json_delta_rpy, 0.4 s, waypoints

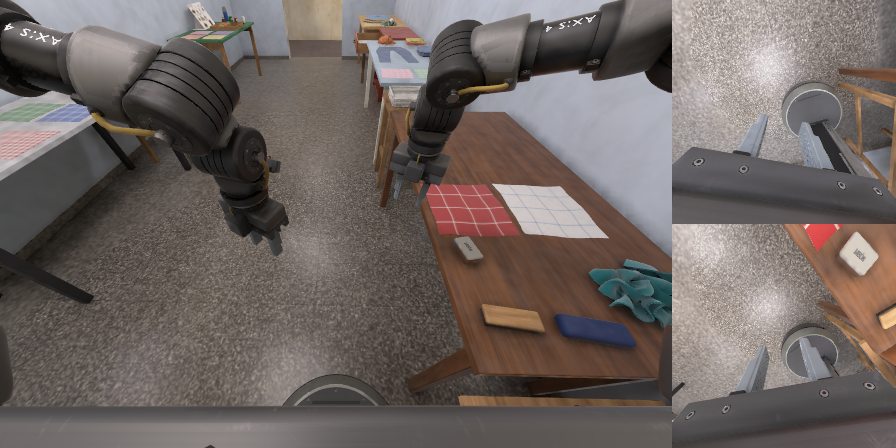R 540 -178 343, 1 0 -100, -51 -86 -1, 44. L 397 141 343, 0 0 -100, -52 -86 0, 44. Base. Head 0 49. Camera 126 0 713, 66 0 -75, 0 -100 0

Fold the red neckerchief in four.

{"right": {"position": {"x": 1.8, "y": 0.1, "z": -1.1}, "rotation": {"roll": -0.1, "pitch": -0.1, "yaw": -0.1}}, "left": {"position": {"x": 2.1, "y": 0.4, "z": -1.5}, "rotation": {"roll": 0.0, "pitch": 0.1, "yaw": -0.2}}, "base": {"forward": 106.1, "left": -3.0, "turn_left": -3.3}, "head": {"pan": -0.3, "tilt": -0.1}}
